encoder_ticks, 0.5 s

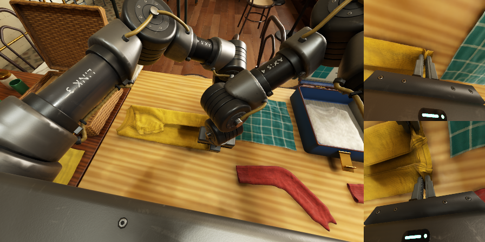R joints 105 -4 -121 126 -65 -18 37, 403 -54 24, 27 0 -96, -2 -100 -1, 7. L joints 100 -15 -123 69 -60 26 -5, 522 -57 21, -8 -1 -100, -3 -100 1, 7. Torso joints 649. Base. Head 10 55. Camera 121 11 554, 56 10 -82, 17 -98 0
3240,2004,673,3480,1312,1840,2473,7,3186,1882,652,2834,1370,2340,1990,7,649,0,0,2048,2161,2675

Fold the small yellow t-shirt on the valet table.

3300,2022,735,3513,1313,1879,2497,5,3242,1951,703,2923,1358,2338,2004,5,649,0,0,2048,2162,2675
